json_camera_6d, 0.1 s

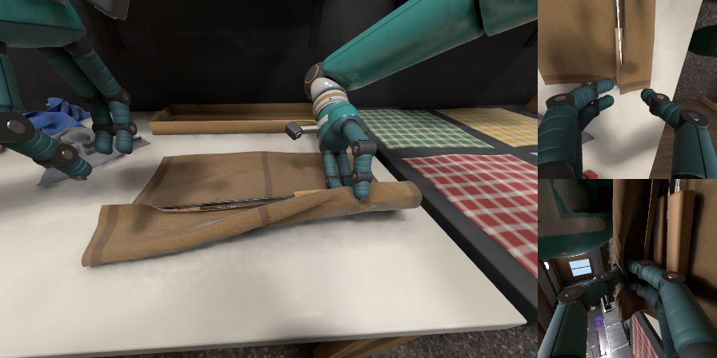R 116 19 238, 4 88 -48, -2 48 88, 0, tips 0 -11 144, 12 2 145, -12 1 145. L -178 -29 183, 1 82 58, 6 58 -81, 33, tips 0 25 145, 12 -24 147, -12 -24 146. Base. Head -3 40. Camera 213, 0 -77 -64
{"right": {"position": [0.116, 0.019, 0.238], "rotation": [-0.999, 0.026, -0.041, -0.024, 0.477, 0.879], "gripper": 0.000, "thumb": [0.000, -0.011, 0.144], "index": [0.012, 0.002, 0.145], "middle": [-0.012, 0.001, 0.145]}, "left": {"position": [-0.178, -0.029, 0.183], "rotation": [0.998, -0.040, 0.041, 0.057, 0.577, -0.815], "gripper": 0.033, "thumb": [0.000, 0.025, 0.145], "index": [0.012, -0.024, 0.147], "middle": [-0.012, -0.024, 0.146]}, "base": [0.000, 0.000, 0.000], "head": [-0.051, 0.698]}

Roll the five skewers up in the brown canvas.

{"right": {"position": [0.116, 0.018, 0.238], "rotation": [-0.999, 0.026, -0.041, -0.024, 0.469, 0.883], "gripper": 0.000, "thumb": [0.000, -0.003, 0.140], "index": [0.012, -0.004, 0.142], "middle": [-0.012, -0.005, 0.142]}, "left": {"position": [-0.178, -0.029, 0.183], "rotation": [0.998, -0.040, 0.041, 0.057, 0.575, -0.816], "gripper": 0.033, "thumb": [0.000, 0.026, 0.145], "index": [0.012, -0.024, 0.146], "middle": [-0.012, -0.024, 0.147]}, "base": [0.000, 0.000, 0.000], "head": [-0.049, 0.695]}
